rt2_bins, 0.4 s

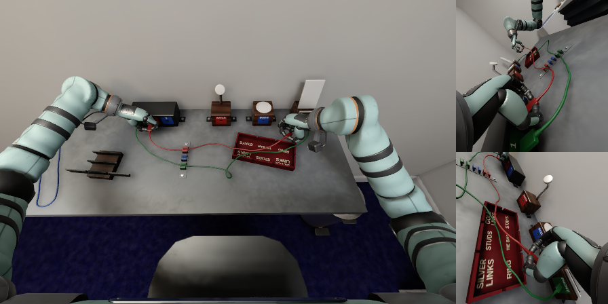R 469 -181 67, -2 3 -100, 82 58 0, 0, tips 15 29 88, 16 46 92, 6 38 53. L 526 263 30, -1 -25 -97, 1 97 -25, 4, tips 15 -26 91, 16 -50 90, 5 -37 53. Base. Head 0 50. Camera 155 0 514, 51 0 -86, 0 -100 0

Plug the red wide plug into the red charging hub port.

0 128 128 128 128 129 127 255 128 129 128 128 129 128 128 128 128 129 128 128 127 128 126 255 128 128 128 128 128 128 128 128 128 128 128 128 128 128
